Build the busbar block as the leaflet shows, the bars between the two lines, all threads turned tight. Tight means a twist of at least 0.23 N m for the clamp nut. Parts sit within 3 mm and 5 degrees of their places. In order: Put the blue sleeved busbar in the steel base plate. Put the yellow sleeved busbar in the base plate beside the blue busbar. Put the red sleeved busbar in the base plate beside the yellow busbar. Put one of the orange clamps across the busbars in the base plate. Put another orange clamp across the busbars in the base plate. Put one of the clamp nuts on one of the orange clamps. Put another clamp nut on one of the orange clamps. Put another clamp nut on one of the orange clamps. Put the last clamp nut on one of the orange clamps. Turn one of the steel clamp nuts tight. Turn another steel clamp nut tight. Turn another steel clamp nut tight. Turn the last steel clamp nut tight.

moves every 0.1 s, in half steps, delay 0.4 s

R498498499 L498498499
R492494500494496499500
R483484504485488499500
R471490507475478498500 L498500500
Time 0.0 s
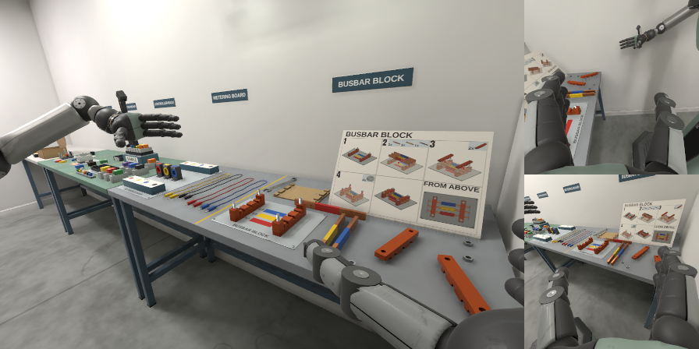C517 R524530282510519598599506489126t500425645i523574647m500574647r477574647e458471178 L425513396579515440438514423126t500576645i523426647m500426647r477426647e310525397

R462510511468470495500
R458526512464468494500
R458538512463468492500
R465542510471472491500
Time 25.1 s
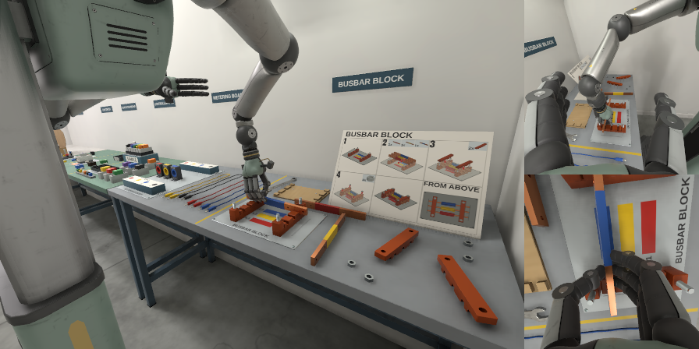C517 R490584445515597482437496423003t500484643i523505646m500505645r477505645e510470408 L435484462586515452450514415126t500576645i523426647m500426647r477426647e322496445

R500510498
R501496498
hold
hold
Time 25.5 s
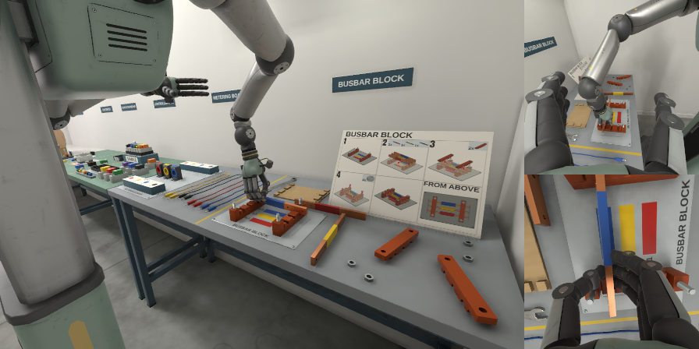C517 R490584446518597482438497422003t500484643i523506646m500505645r477504645e507470409 L435484462586514452450514415126t500576645i523426647m500426647r477426647e322496445

hold
hold
Rt500535478i500474483r500482491
R500496498
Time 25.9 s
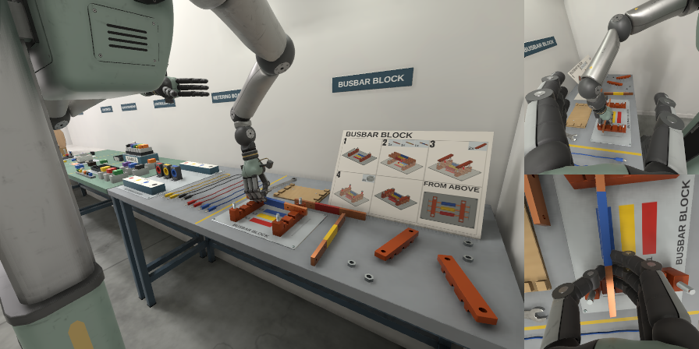C517 R490584446518597481438496422003t500484643i523506646m500505645r477504645e508470409 L436484462586515452450514415126t500576645i523426647m500426647r477426647e322496445

R499496496497498497500
R497498495494496493500
R496502493
R499506494
R499512494
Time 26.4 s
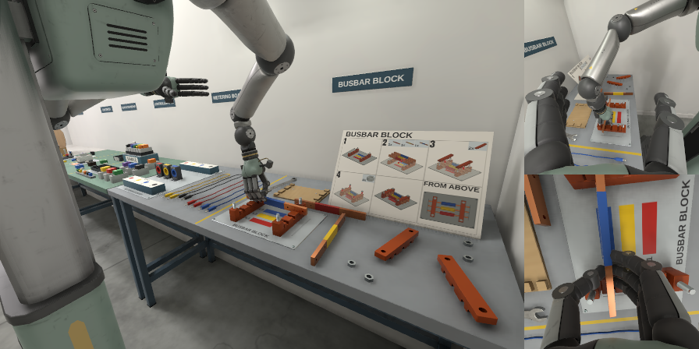C517 R490584446518597481438496422003t500484643i523506646m500505645r477504645e507470409 L435484462586515452450514415126t500576645i523426647m500426647r477426647e322496445

R501494496r500484493
R499494496
hold
hold
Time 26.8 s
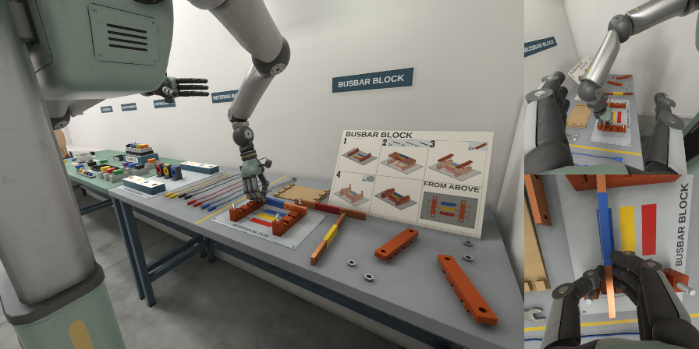C517 R490584446520596480439496421003t500484643i523506646m500505645r477504644e505470410 L435484462586514452450514415126t500576645i523426647m500426647r477426647e322496445

hold
hold
R499498496
R501498498497498495500
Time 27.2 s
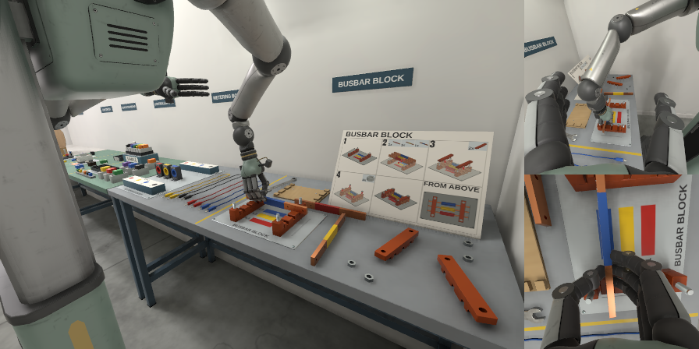C517 R490584446520596480439496421003t500484643i523506646m500505646r477504645e505470410 L436484462586515452450514415126t500576645i523426647m500426647r477426647e322496445

R502500501496498493500i500473482m500480489r500483492
R502504501497498495500
R501508498
R501512496
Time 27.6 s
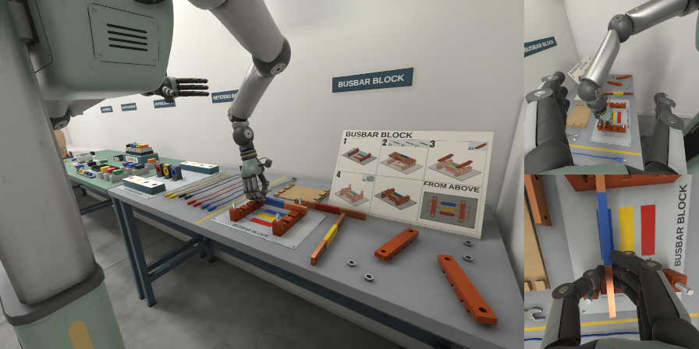C517 R490584446521596479439496421003t500484643i523506646m500505646r477504645e504470410 L436484462586515452450514415126t500576645i523426647m500426647r477426647e322496445

R501496498
Rt500536476i500479488r500481490
R501496496
hold
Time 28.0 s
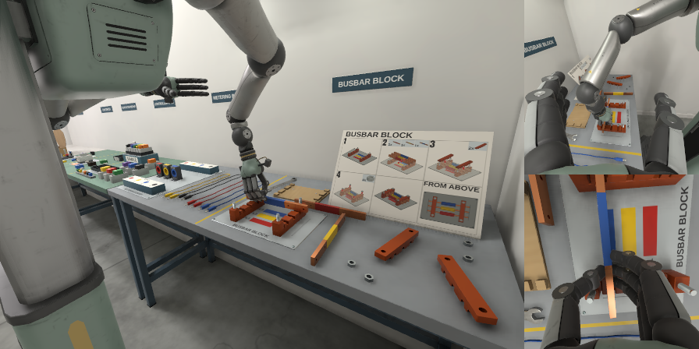C517 R490584446522595479440496420003t500484643i523506646m500505645r477504645e502471411 L435484462586514452450514415126t500576645i523426647m500426647r477426647e322496445

hold
R501496496
R501496494
R498496490500502498500
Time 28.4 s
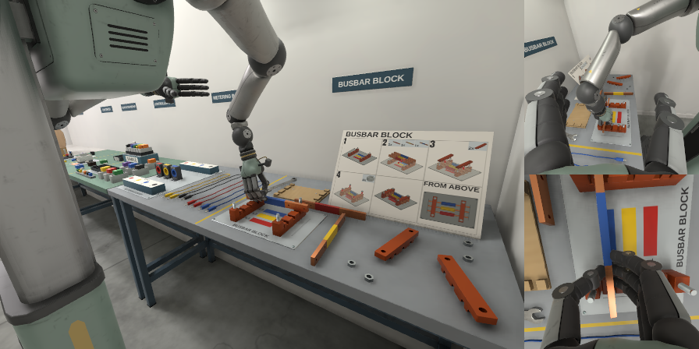C517 R490584446523595479440496420003t500484643i523506646m500505645r477504645e502471411 L436484462586515452450514415126t500576645i523426647m500426647r477426647e322496445

R497494488500504498500
R495494487500504498500
R496500491
R499506494
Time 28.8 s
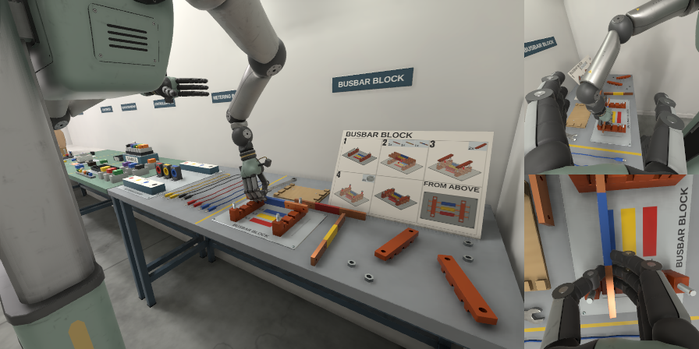C517 R490584446523595479440496420003t500484643i523506646m500505645r477504645e503471411 L435484462586515452450514415126t500576645i523426647m500426647r477426647e322496445

R499510494
R500496498
R500494498
hold
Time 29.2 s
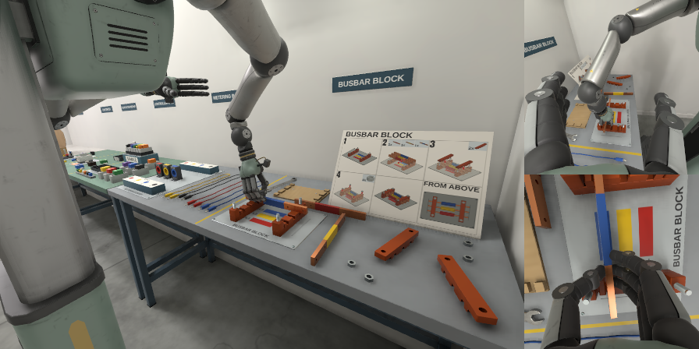C517 R489584445522595479438497421003t500484643i523506646m500505646r477504644e504471410 L435484462586515452450514415126t500576645i523426647m500426647r477426647e322496445

hold
hold
R501496496
hold
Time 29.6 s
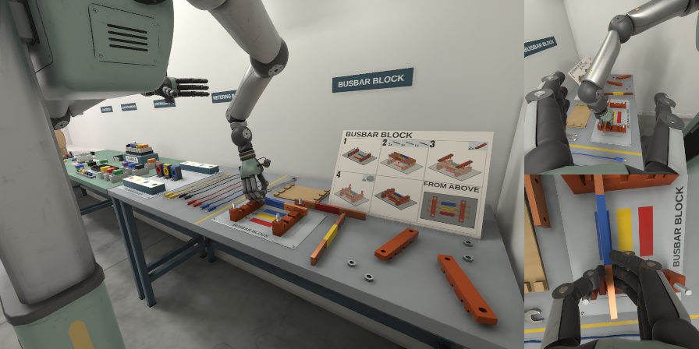C517 R489584445522595478439496421003t500484643i523506646m500505646r477505645e504471410 L436484462586515452450514415126t500576645i523426647m500426647r477426647e322496445

R501496498497502497500
R504498501495504495500
R505498505
R506500507497502495500
R505504503
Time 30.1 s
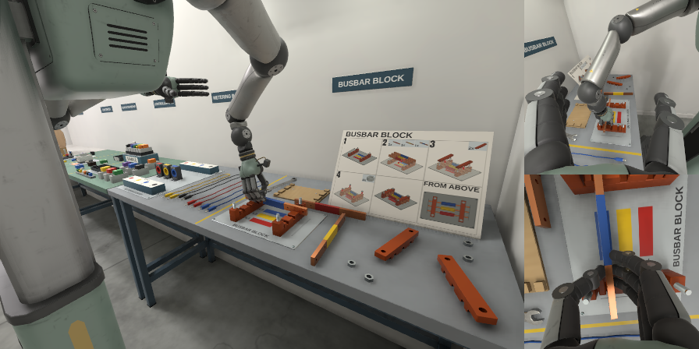C517 R489584445522595478438496421003t500484643i523506646m500505646r477505645e503471411 L435484462586515452450514415126t500576645i523426647m500426647r477426647e322496445

R500496498500500498500
R501496498500500498500
hold
R501496498
